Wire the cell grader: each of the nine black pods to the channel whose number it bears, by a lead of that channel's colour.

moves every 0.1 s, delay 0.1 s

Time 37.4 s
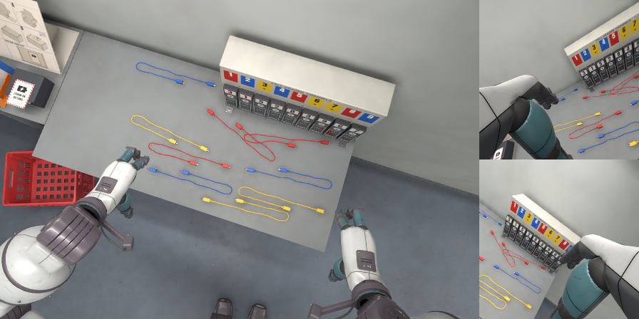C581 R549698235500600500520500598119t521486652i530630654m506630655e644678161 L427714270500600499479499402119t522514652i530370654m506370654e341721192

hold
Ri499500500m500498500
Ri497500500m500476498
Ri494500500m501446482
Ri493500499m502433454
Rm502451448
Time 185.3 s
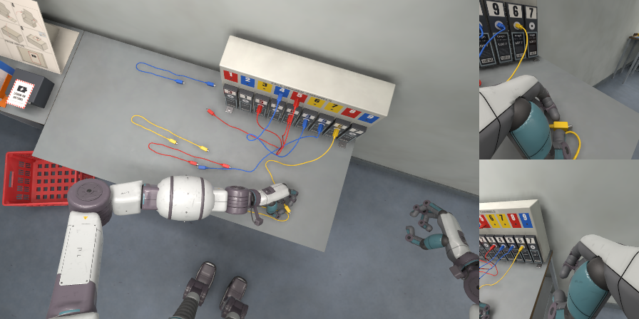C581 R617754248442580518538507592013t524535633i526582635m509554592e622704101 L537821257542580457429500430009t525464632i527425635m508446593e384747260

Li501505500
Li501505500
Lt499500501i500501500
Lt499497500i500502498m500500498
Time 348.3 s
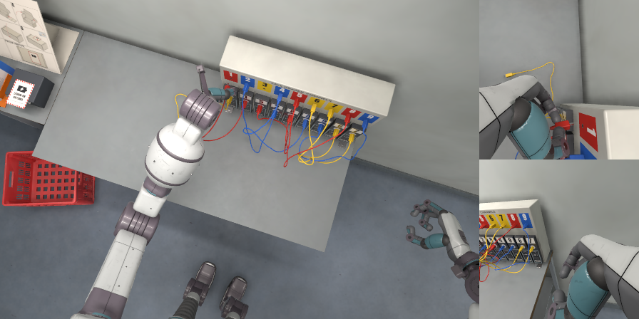C581 R617755249442579518537507593013t524535633i526582635m509555593e620710101 L483760348566562542571430492001t526459633i527431636m509444578e412768245

hold
hold
hold
hold
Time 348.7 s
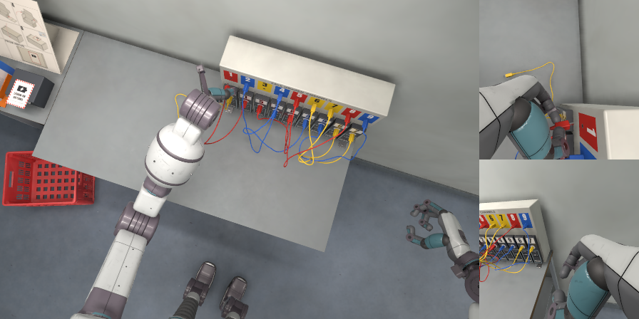C581 R617755249442579518537507593013t524535633i526582635m509555593e620710101 L483760348566562542571430492001t526459633i527431636m509444578e412768245

hold
hold
hold
hold
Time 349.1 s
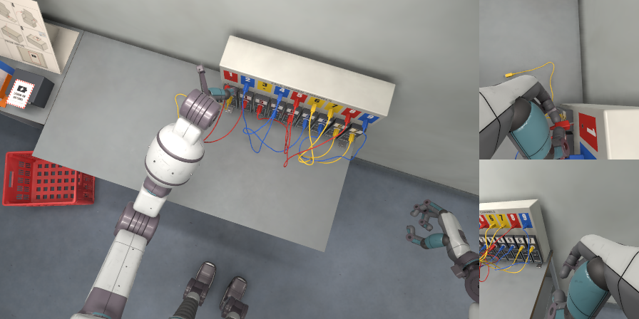C581 R617755249442579518537507593013t524535633i526582635m509555593e620710101 L483760348566562542571430492001t526459633i527431636m509444578e412768245

hold
hold
hold
hold
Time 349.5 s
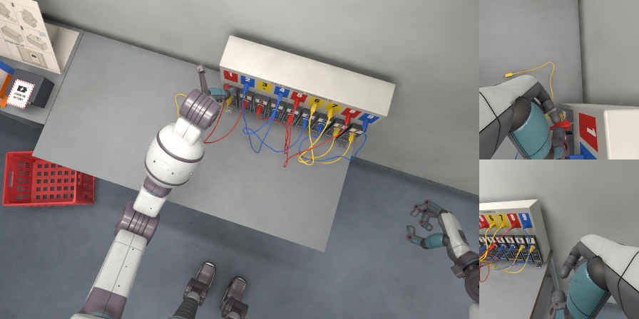C581 R617755249442579518537507593013t524535633i526582635m509555593e620710101 L483760348566562542571430492001t526459633i527431636m509444578e412768245

hold
hold
L500499502502504500500
L501499503503508499500
L500499504503509499500e486499501
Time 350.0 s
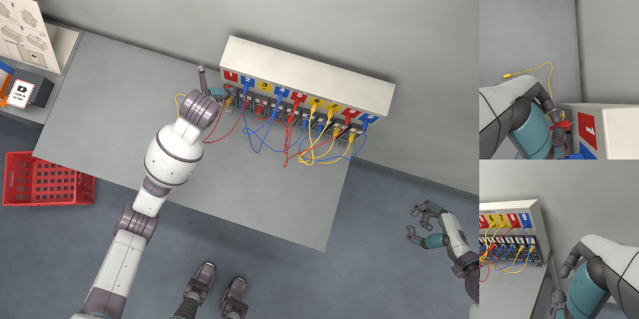C581 R617755249442579518537507593013t524535633i526582635m509555593e620710101 L484759349568561540571430488001t526459633i527431636m509444578e412768245

L500499504503509499500
L499500503502506499500t502490496i502509495
L500500501501502499500t501491497i501508496
L500500499
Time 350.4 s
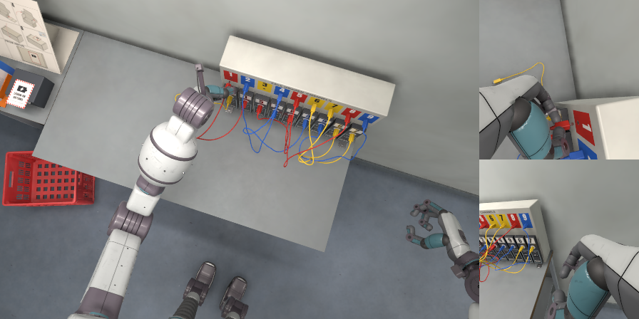C581 R617755249442579518537507593013t524535633i526582635m509555593e620710101 L484759350573559535568430478001t526459633i527431636m509444578e407767245

hold
hold
hold
L500500502498499500500
L501500504497499501500
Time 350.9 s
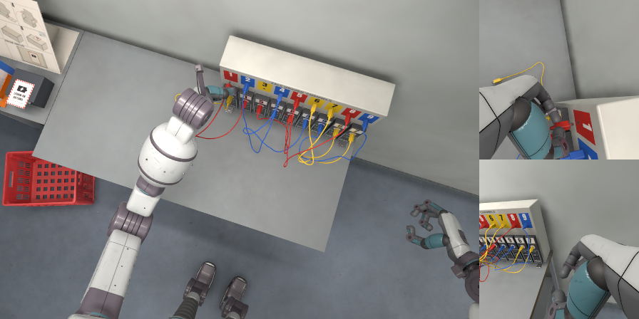C581 R617755249442579518537507593013t524535633i526582635m509555593e620710101 L484759350573559535568430478001t525459634i527431636m509444578e407767245

L502500505498499501500
L502500505
L502500505
L501499505
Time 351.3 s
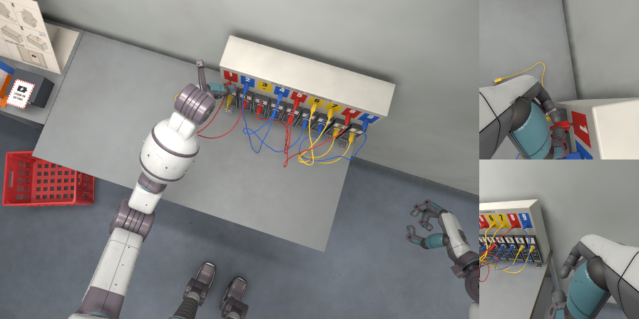C581 R617755249442579518537507593013t524535633i526582635m509555593e620710101 L484759351572561535569430481001t525459634i527431636m509444578e409766247

L501500505
L502500506
Lt502490495i502510494
Lt503488495i502511493
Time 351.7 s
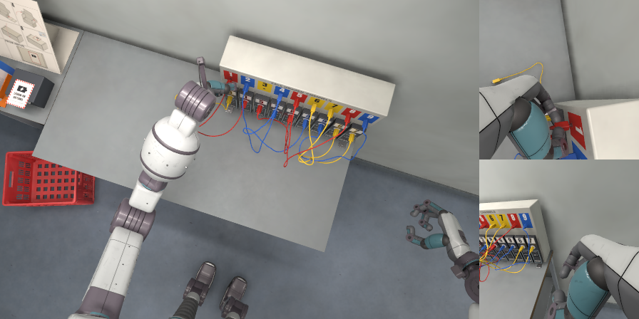C581 R617754249442579518537507593013t524535633i526582635m509555593e620710101 L485759353572560535568430481001t525459633i527431636m509444578e410765248

Lt503487494i503513492
Lt503485493i503514491
Lt503484492i503516490
Lt503483493i502517490
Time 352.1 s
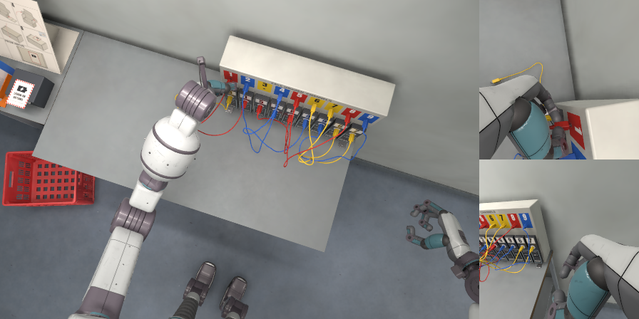C581 R617754249442579518537507593013t524535633i526582635m509555593e620710101 L485759353572561535569430481001t525458633i529431636m509444578e410765248

hold
hold
hold
hold
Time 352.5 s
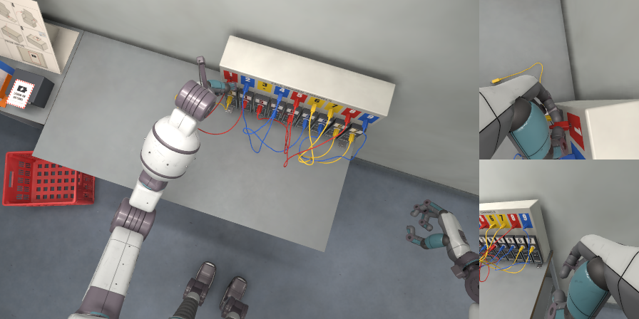C581 R617754249442579518537507593013t524535633i526582635m509555593e620710101 L485759354572560535569430481000t524458633i528431636m509444578e410765248

hold
hold
hold
hold
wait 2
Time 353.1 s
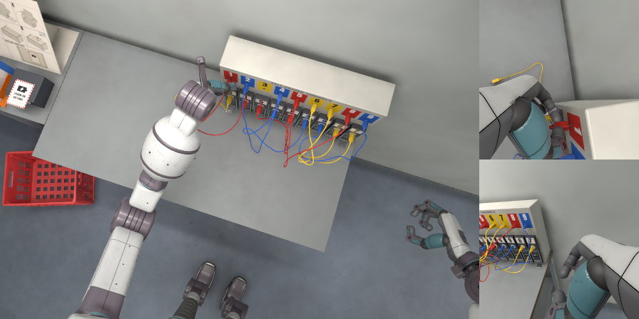C581 R617754249442579518537507593013t524535633i526582635m509555593e620710101 L485759354572560535569430481000t524458633i528431636m509444578e410765248

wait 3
L502500501500498500500t506476487i505523484m500500501
L502500500500496500500t506473484i506527480
L503500499499495500500t506471483
L502501500499495501500
L502501501500496501500i507528480
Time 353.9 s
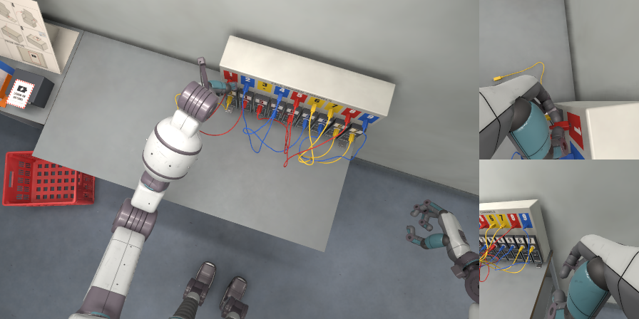C581 R617755249442579518537507593013t524535633i526582635m509555593e620710101 L485759353570560538569429485000t525458633i527431636m509444579e412765247

L501500503
L502500505
L502500507
L503500508
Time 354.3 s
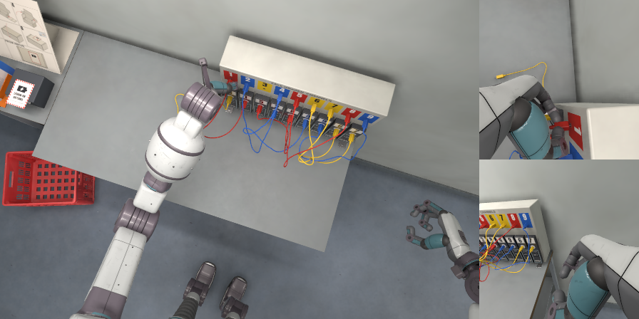C581 R617755248442579518537507593013t524535633i526582635m509555593e620710101 L485759354568561540570430487000t524458633i527431637m509444579e413765247

L504500508
L504501508
L503501506
Lt505472483i507528479
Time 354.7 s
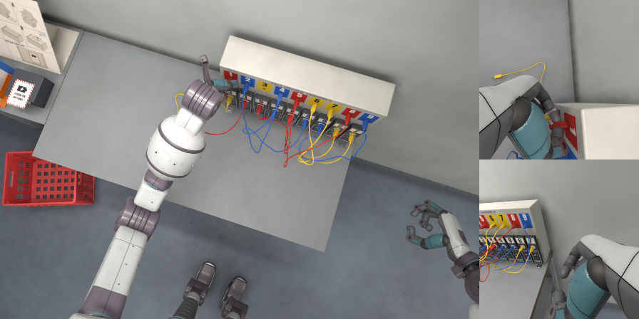C581 R617754249442579518537507593013t524535633i526582635m509555593e620710101 L486759355568561540570430487000t524457633i527430637m509444579e414764248

hold
hold
hold
hold
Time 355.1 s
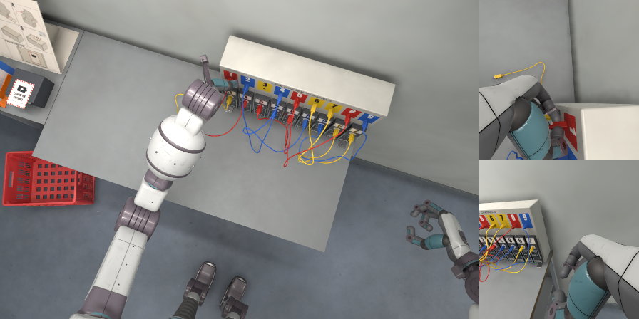C581 R617754248442579518537507593013t524535633i526582635m509555593e620710101 L486759355568561541570430488000t524457633i527430637m509444579e414764248

L501501503t502485493i503516491
L500500501t500501500i500501500
L500500500i499499500
hold
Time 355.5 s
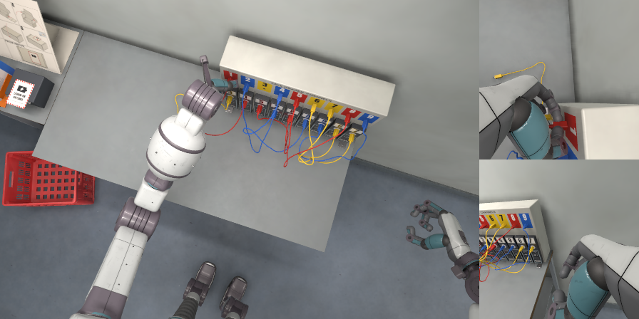C581 R617754248442579518537507593013t524535633i526582635m509555593e620710101 L486759355568561541570430488000t524457633i531430637m509444579e414764248

Lt500501500i499499500
L500500499t500501500
L495497495t501505500i499495499m500500501
L488493490t501510501i498489498m500501506e488503497
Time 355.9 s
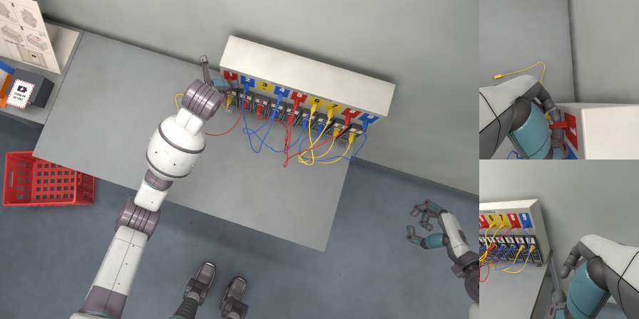C581 R617755249442579518537507593013t524535633i526582635m509555593e620710101 L486759355568561540570430487003t524460633i527428638m509444579e414764248

L480488485t500508500i498488498m500502509e482504496
L473484482501502501500t500504500i499494499m500502509
L467484480503507504500t500499499m500500507
L464485480505513506500t500498500m500500505
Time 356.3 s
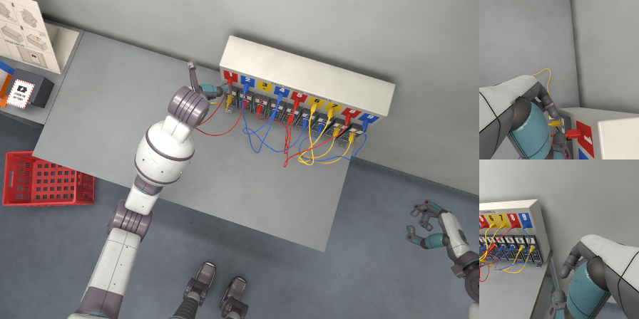C581 R617755249442579518537507593013t524535633i526582635m509555593e620710101 L477754348568561540571431485016t524468633i525417636m509446588e407766246

L465488483507516507500t500498500i500501500
L468491485508517507500m500500502e451498490
L470494487508517506500e451497488
L472496488508517505500
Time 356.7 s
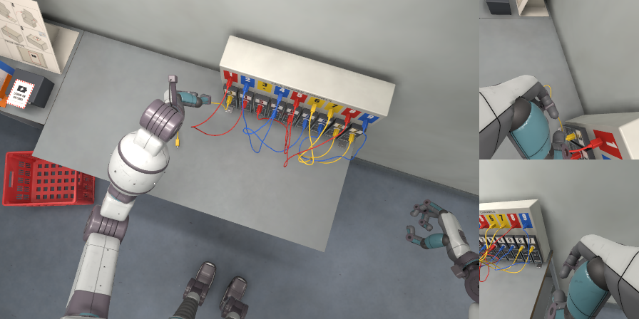C581 R617755249442579518537507593013t524535633i526582635m509555593e620710101 L462749341570565531571441462013t524466633i526418635m509446592e388767243

L474500489508517504500
L475502490509517504500
L476504491509517503500
L477506492508518502500
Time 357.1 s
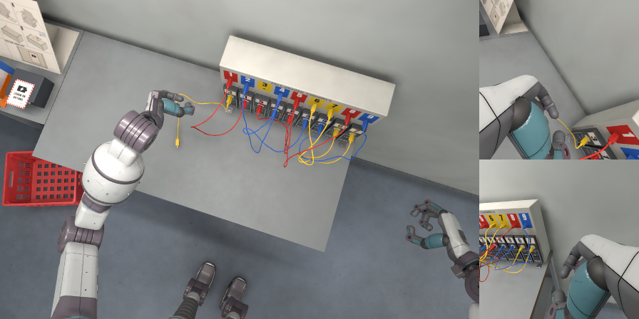C581 R617755249442579518537507593013t524535633i526582635m509555593e620710101 L451749336572566522563453438013t524465633i526418635m509446593e370766235

L479508493507518502500
L480509494508518501500
L482512494508518501500
L483514495507518500500
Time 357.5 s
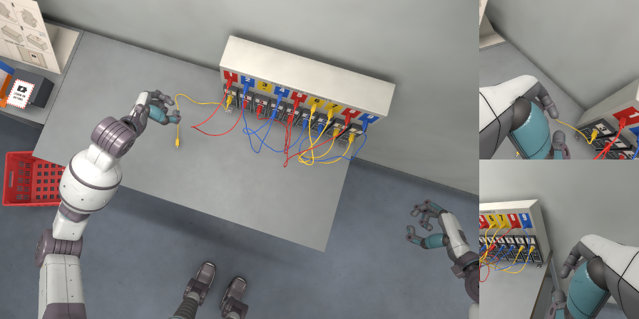C581 R617755249442579518537507593013t524535633i526582635m509555593e620710101 L443753332574566510544462419013t524465633i526418635m509446593e354764226

L485515496506518500500
L486516497506518500500
L487517498506518500500
L489518498506518500500
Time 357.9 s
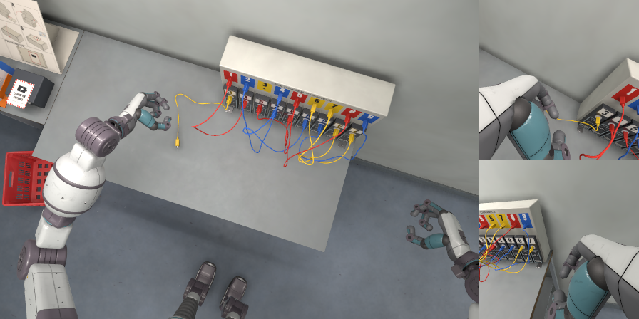C581 R617755249442579518537507593013t524535633i526582635m509555593e620710101 L437759330575567496521471407013t524465633i526418635m509446593e344761218

L491519498505518500500
L492519499505518500500
L493519499505519500500
L494519500505519500500
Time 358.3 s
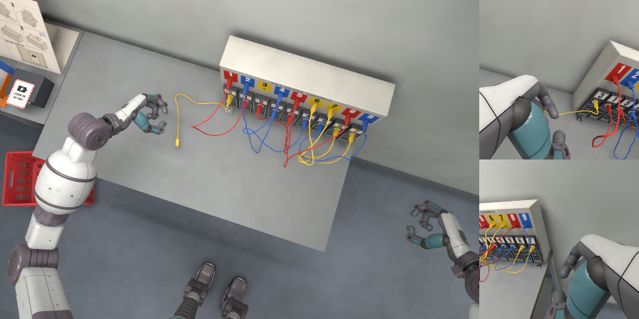C581 R617755249442579518537507593013t524535633i526582635m509555593e620710101 L433768328571568482495479402013t524465633i526418635m509446593e339758216

L495519501505519500500
L495521500504519501500
L496521500504519501500
L497521501504519501500
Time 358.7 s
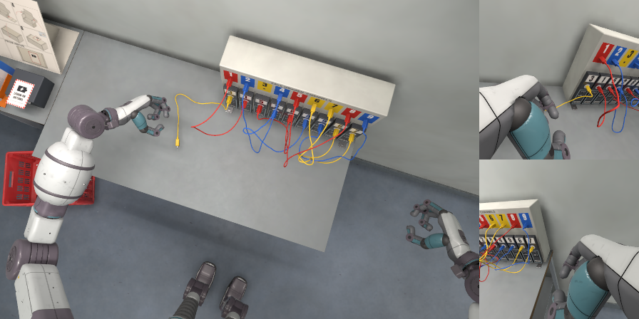C581 R617755249442579518537507593013t524535633i526582635m509555593e620710101 L430776328564570467468485406013t524465633i526418635m509446593e339757219

L498522501504519501500
L499522502505519501500
L499522502505519500500
L499524501504518500500
